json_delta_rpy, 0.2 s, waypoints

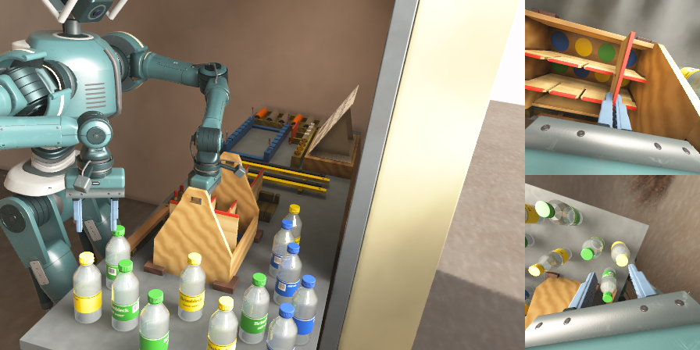R 316 -370 1008, 0 0 -100, -87 -49 0, 56. L 451 -74 921, 1 0 -100, -1 -100 0, 3. Base. Camera 801 -1150 1539, -17 90 -40, 96 24 12

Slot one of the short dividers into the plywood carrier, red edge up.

{"right": {"position": {"x": -0.2, "y": -0.1, "z": 0.0}}, "left": {"position": {"x": 2.1, "y": -0.1, "z": -3.2}, "rotation": {"roll": -0.1, "pitch": 0.2, "yaw": -0.1}, "grip": 0.00}, "base": {"forward": -0.1, "left": -0.1, "turn_left": 0.0}}
